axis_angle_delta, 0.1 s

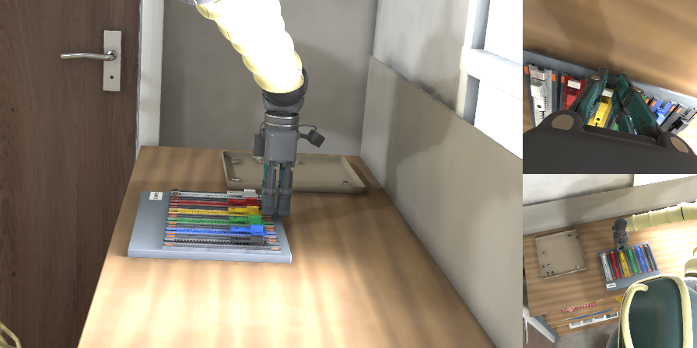R 584 -460 42, 0 0 -100, -54 -84 -1, 19. Base. Camera -390 -1676 509, 59 77 -26, 80 -59 6

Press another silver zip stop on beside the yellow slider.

position: 0.0 0.0 -0.6; rotation: -0.44 -0.89 -0.14 0.1; gripper: 0.0
base: 0.0 0.0 0.0
